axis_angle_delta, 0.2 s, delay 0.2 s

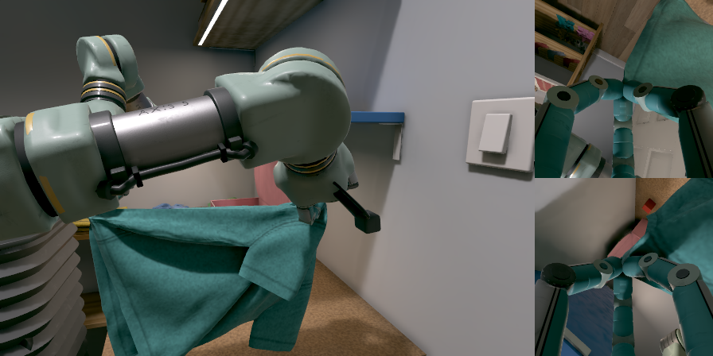R 668 -287 274, 40 76 -52, -92 33 -24, 1, tips 0 -9 144, 7 3 143, -8 4 143. L 365 -290 275, 0 -57 -82, 47 73 -50, 0, tips 0 7 143, 7 -4 143, -6 -5 143. Base. Camera 485 -735 385, 22 96 -17, 97 -23 1

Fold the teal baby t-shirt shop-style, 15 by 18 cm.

right position: 0.0 3.6 -2.8; rotation: 0.10 -0.91 -0.39 2.5; gripper: 1.2; thumb: 0.0 1.6 -1.0; index: -2.2 -1.2 -1.7; middle: 2.3 -1.2 -1.7
left position: 0.0 3.5 -2.8; rotation: 1.00 -0.04 0.00 3.4; gripper: 1.1; thumb: 0.0 -1.6 -1.0; index: -2.1 1.2 -1.6; middle: 2.1 1.3 -1.7
base: 0.0 0.0 0.0
